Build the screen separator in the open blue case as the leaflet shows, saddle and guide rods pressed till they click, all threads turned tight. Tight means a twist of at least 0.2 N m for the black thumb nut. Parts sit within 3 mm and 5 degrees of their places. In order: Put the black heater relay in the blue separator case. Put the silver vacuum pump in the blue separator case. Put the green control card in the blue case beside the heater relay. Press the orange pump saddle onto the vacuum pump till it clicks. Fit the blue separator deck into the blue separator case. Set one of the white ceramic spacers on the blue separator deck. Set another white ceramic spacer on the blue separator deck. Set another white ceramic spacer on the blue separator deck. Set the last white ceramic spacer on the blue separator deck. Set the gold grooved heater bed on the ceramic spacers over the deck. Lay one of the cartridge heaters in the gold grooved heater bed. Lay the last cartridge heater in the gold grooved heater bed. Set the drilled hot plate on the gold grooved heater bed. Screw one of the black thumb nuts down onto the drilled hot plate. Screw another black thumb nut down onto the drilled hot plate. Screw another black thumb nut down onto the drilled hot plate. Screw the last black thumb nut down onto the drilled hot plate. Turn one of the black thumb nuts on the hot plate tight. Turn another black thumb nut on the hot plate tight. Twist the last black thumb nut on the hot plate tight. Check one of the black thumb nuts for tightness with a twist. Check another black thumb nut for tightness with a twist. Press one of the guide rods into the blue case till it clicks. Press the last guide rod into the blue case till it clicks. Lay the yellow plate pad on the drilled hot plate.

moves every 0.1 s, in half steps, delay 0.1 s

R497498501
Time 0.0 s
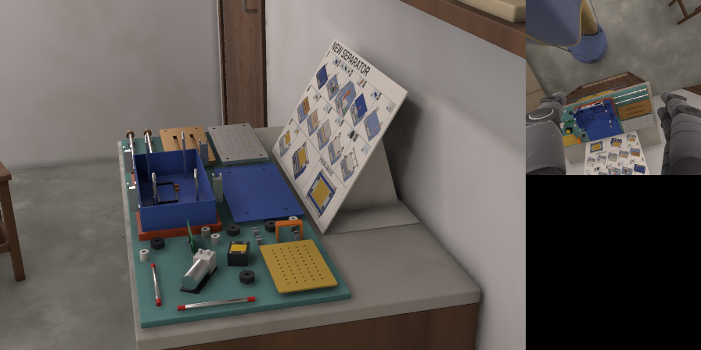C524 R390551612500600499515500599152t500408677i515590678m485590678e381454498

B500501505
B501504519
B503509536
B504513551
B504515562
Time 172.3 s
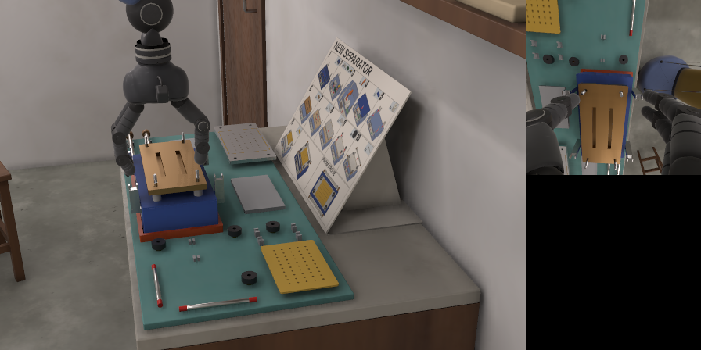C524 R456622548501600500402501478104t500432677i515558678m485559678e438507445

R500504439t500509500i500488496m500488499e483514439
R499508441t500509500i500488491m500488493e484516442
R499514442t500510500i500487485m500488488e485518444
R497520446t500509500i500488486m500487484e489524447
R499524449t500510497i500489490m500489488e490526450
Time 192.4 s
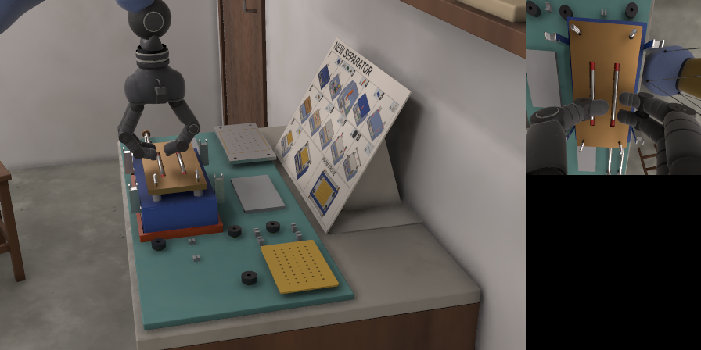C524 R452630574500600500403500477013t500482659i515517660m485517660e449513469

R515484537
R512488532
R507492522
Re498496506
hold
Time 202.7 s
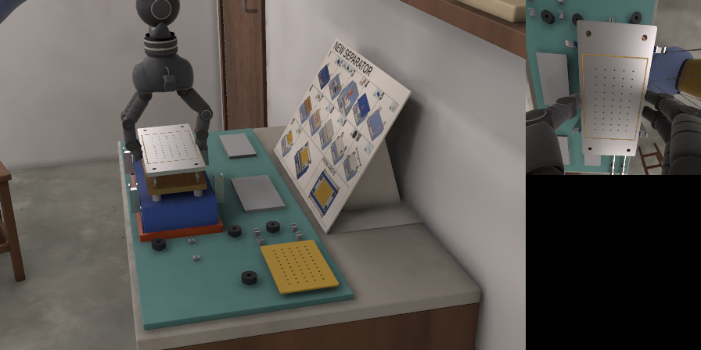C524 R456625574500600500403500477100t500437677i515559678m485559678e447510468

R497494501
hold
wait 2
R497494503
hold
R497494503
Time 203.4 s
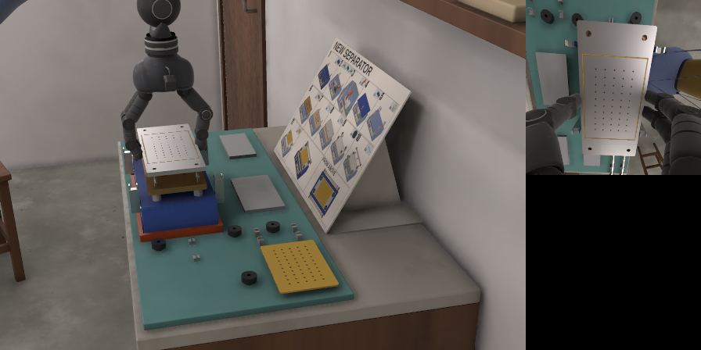C524 R456625574499600500403499477100t500437677i515559678m485559678e447510469

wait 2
R499496502
R499498504498502499500
R499500504
R499500504
R497500501
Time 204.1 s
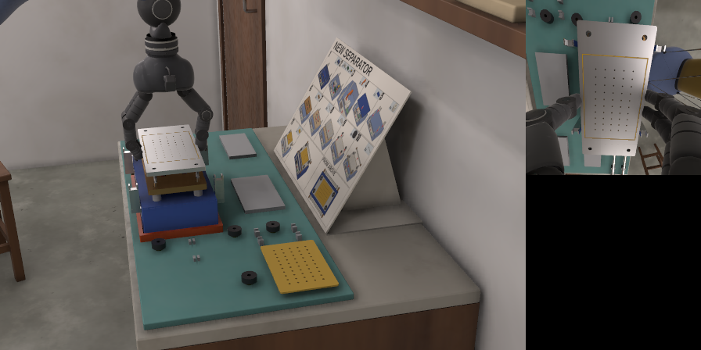C524 R456626574500600499403499478100t500437677i515559678m485559678e447510470

R497502501
R497504501
R497508503
R497492503
hold
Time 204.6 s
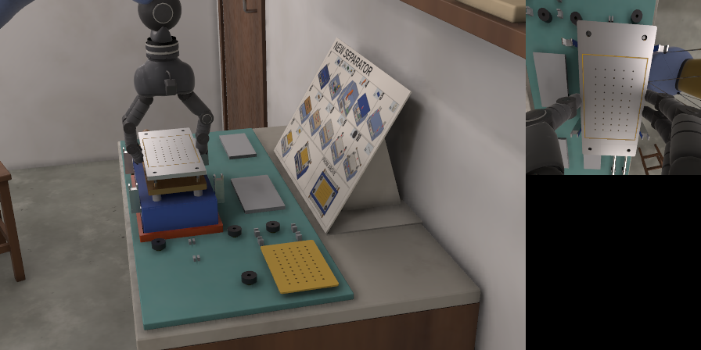C524 R456628574500600499403499478100t500437677i515559678m485559678e448511470

hold
hold
hold
hold
hold
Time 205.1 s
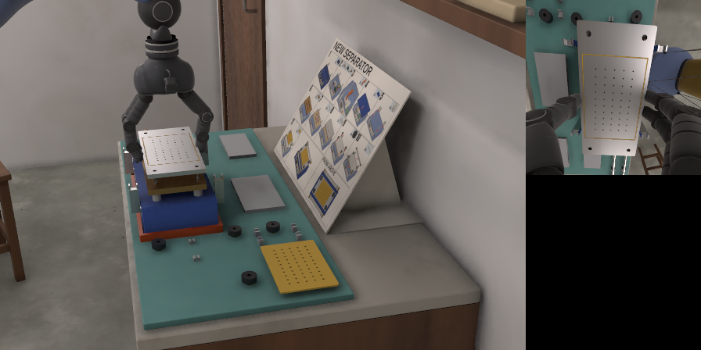C524 R456627574500600499403499478100t500437677i515559678m485559678e448511470

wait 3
R497494503
R497492503
R497494503
R497496503
R495498502
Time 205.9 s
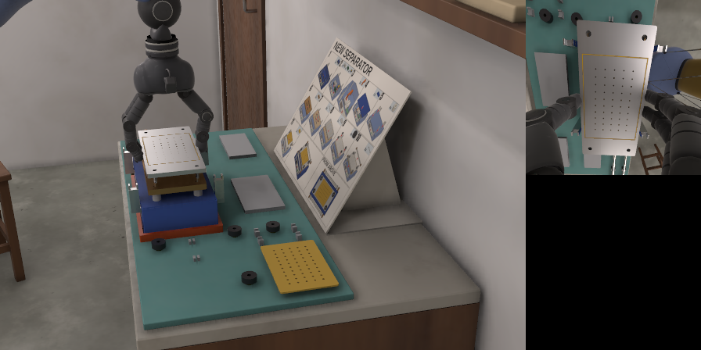C524 R456627574500600499403499478100t500437677i515559678m485559678e448511470

hold
R497496501
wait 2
R499494502
hold
R499494504
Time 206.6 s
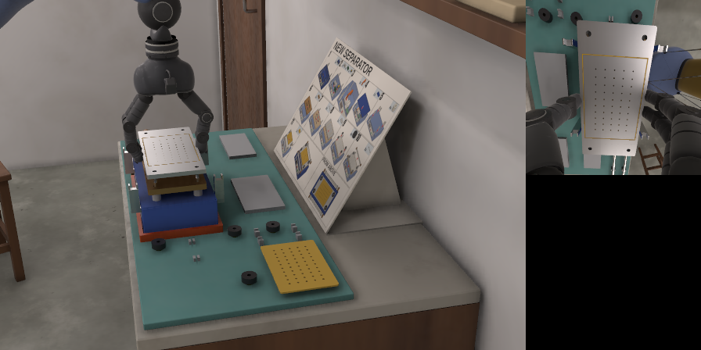C524 R456627574500600499403499478100t500437677i515559678m485559678e448511470

hold
R497496503
R497498503
R495502502
R496506501
R497508501
R497508501t500525499i500481499m500482500
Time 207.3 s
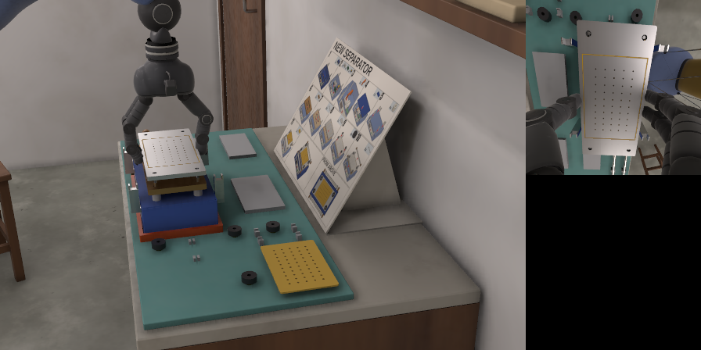C524 R456628574500600499403499477100t500437677i515559678m485559678e448512470

R497506503
R497504503
R497504501
R497508501
R497494501
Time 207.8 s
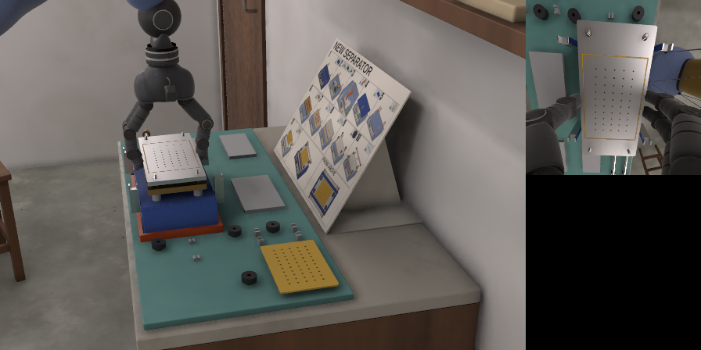C524 R456630574500600499403500478100t500437677i515559678m485559678e449513470

hold
hold
hold
hold
hold
hold
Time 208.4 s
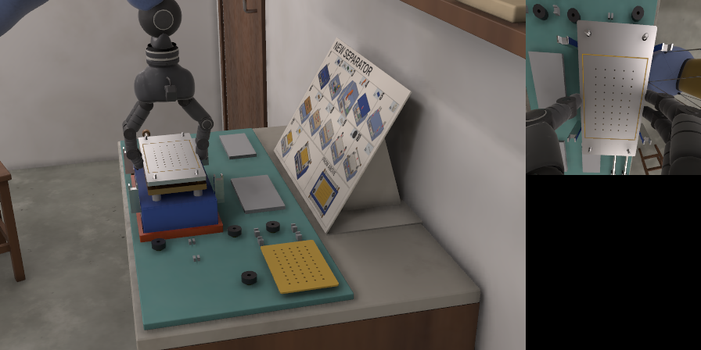C524 R456630574499600499403499478100t500437677i515559678m485559678e449513470

R499494502499500497500
hold
R497496501
R496498501
R498498499
R499496502
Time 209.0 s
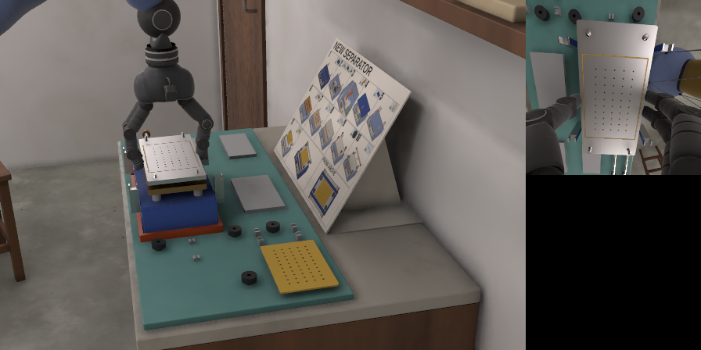C524 R456631574500600498403500478100t500437677i515559678m485559678e449513471

hold
R499494504
R499494504
R497494503
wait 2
R496494501
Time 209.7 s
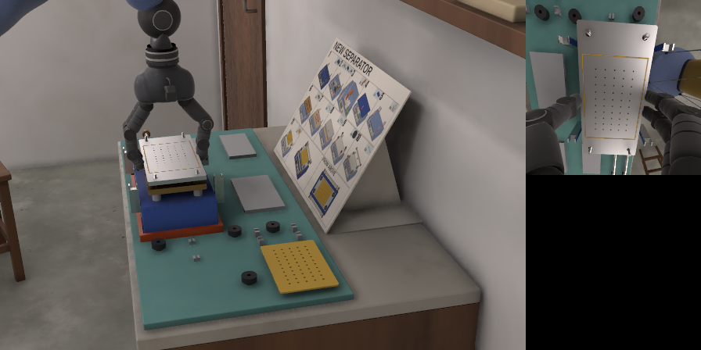C524 R456631574500600498403500477100t500437677i515559678m485559678e449513471

R496496501
R497498501
R499502502
R499506502
R497506501
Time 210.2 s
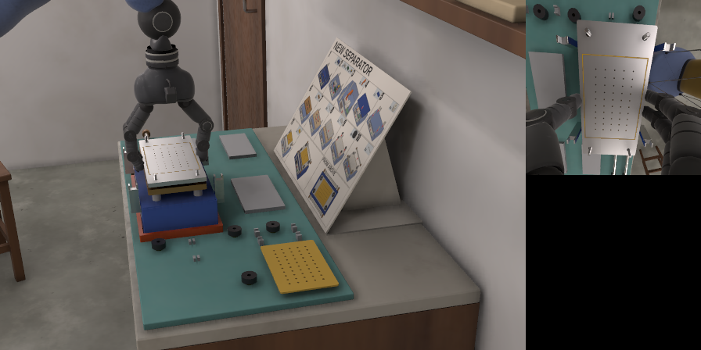C524 R456632574500600498403500478100t500437677i515559678m485559678e450514471

hold
R497500501
hold
hold
R497496501
hold
hold
hold
R497494501
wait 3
R497498501t500519500i500486500m500486500
Rt500506500i500495500m500495500
Rt500499500i500501500m500501500
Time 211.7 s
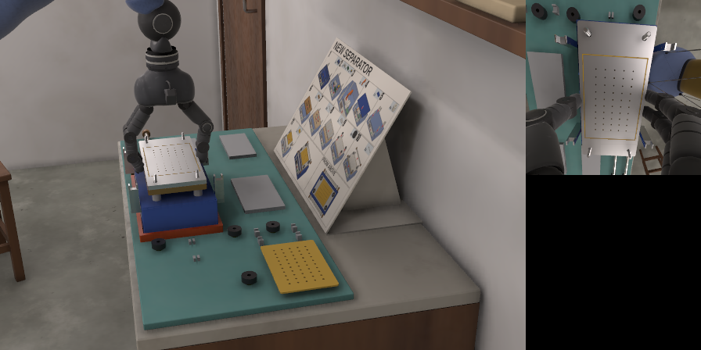C524 R456632574500600499403500478100t500437677i515559678m485559678e450514471

Rt500498500i500502500m500502500
Rt500497500i500503500m500503500
Rt500496500i500504500m500504500
Rt500494500i500506500m500507500
Rt500497500m500505500
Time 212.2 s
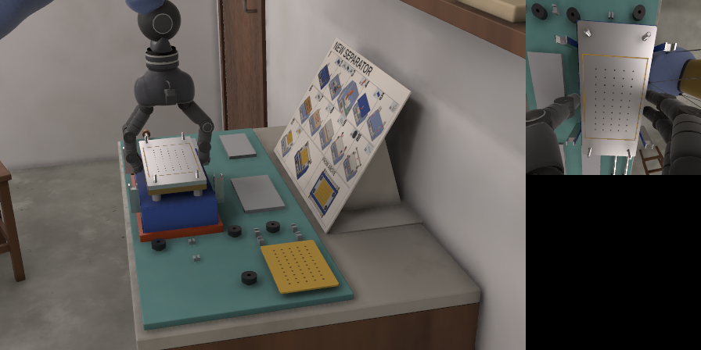C524 R456632574500600498403500478109t500432677i515563678m485563678e450514471

hold
Rt500501500
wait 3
R499484502
R502470501500498500500t500505500i500496500m500497500
R510464495500486500500t500512500i500488500m500489500
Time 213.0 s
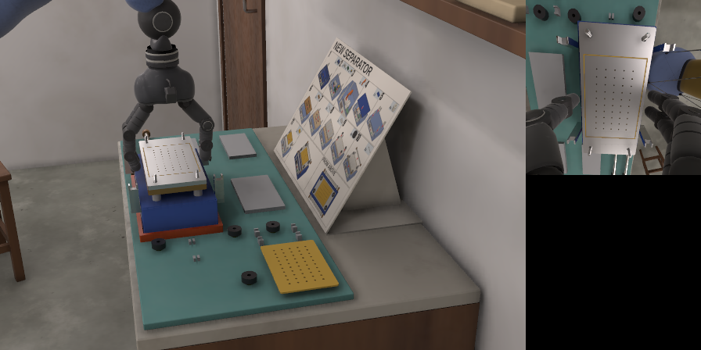C524 R456630574501600498403500478114t500431677i515567678m485567678e450514471

R524470487500474500500t500512500
R534478480500464500500i500488500m500489500
R539484478500458500500t500505500i500488500m500489500e490490480
R542488476500458500500t500503500i500488500m500489500e489490482
R542490476500458500500t500505500i500488500m500488500e491492482
